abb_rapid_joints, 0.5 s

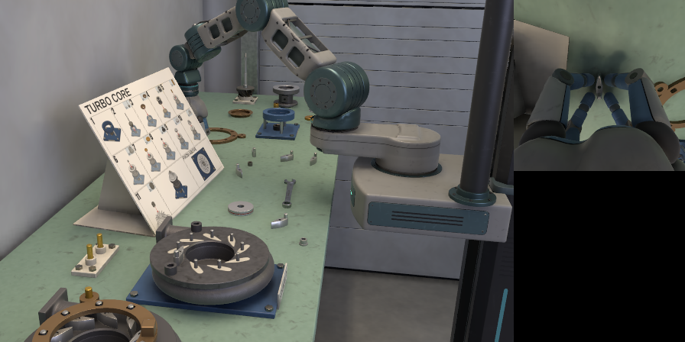R joints 1 26 46 80 0 54 97, 638 -219 22, 0 0 -100, -57 -82 0, 31, tips 0 -25 158, 25 0 157, 0 25 157, -25 0 157. Torso joints 573. Base. Camera 160 1299 555, 17 -92 -35, -98 -19 1
MoveAbsJ [1.5,26.2,45.6,80.4,-0.3,54.1,97.1], vmax, fine, tool0;
g_MoveTo 31.5;
Set_thumb [0.0,-25.1,157.7];
Set_index [25.1,0.0,157.4];
Set_middle [0.0,25.4,157.2];
Set_ring [-25.2,0.0,157.2];
Set_torso [573.1];
Set_base [0.0,0.0,0.0];

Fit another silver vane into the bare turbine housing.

MoveAbsJ [1.4,26.2,45.6,80.4,-0.3,54.0,97.1], vmax, fine, tool0;
g_MoveTo 16.8;
Set_thumb [0.0,-15.5,157.7];
Set_index [17.0,0.0,157.4];
Set_middle [0.0,18.9,157.2];
Set_ring [-17.7,0.0,157.3];
